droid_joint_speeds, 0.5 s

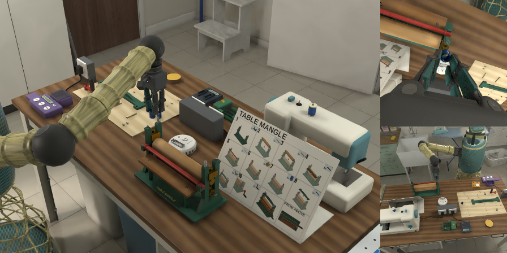R joints 129 49 71 95 -65 -100 20, 724 -294 280, 0 0 -100, -40 92 0, 21. Torso joints 445. Base. Camera 371 -1718 1204, 26 78 -57, 94 -33 -1

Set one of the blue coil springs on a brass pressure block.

[-0.09, 0.06, -0.04, 0.12, -0.08, 0.13, 0.04, 0.88, 0.001, 0.000, 0.000, 0.000]
